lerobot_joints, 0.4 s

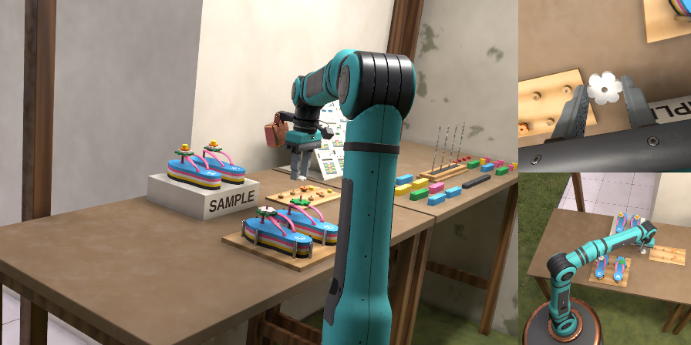R joints 26 6 97 0 76 -46, 652 -294 117, 0 0 -100, -33 94 0, 37. Camera -636 732 526, 80 -55 -25, -54 -83 11
{"j1.pos": 26.4, "j2.pos": 6.5, "j3.pos": 96.7, "j4.pos": 0.0, "j5.pos": 76.4, "j6.pos": -45.6, "grip.pos": 33}

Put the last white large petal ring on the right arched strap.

{"j1.pos": 24.7, "j2.pos": -4.2, "j3.pos": 107.0, "j4.pos": 0.1, "j5.pos": 77.2, "j6.pos": -43.9, "grip.pos": 24}
